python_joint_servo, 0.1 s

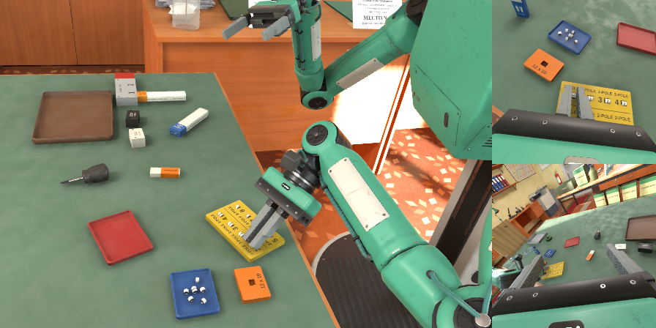R joints 32 23 -13 134 -129 76 22, 547 -104 264, 66 70 -27, 64 -72 -28, 110. L joints 50 47 -70 128 -163 109 99, 532 270 25, 58 42 -70, 58 -81 0, 9. Torso joints 472. Camera 633 820 568, -10 -82 -57, -99 6 10
right.servo_j([0.560, 0.402, -0.226, 2.346, -2.249, 1.323, 0.378])
right.gripper.move(0.110)
left.servo_j([0.872, 0.827, -1.221, 2.238, -2.843, 1.909, 1.724])
left.gripper.move(0.009)
torso.move(0.472)

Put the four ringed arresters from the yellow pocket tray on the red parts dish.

left.servo_j([0.876, 0.826, -1.217, 2.241, -2.837, 1.915, 1.722])
left.gripper.move(0.006)
